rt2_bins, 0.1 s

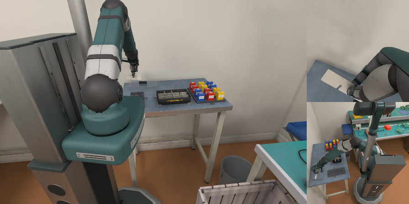R -46 690 96, -15 9 -98, 6 99 8, 0, tips 15 39 124, 16 52 126, 6 45 64. Base. Camera 277 -388 497, -15 86 -49, 99 15 -3

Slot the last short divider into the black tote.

0 128 128 128 128 128 128 255 128 128 128 128 128 128 128 128 128 111 128 119
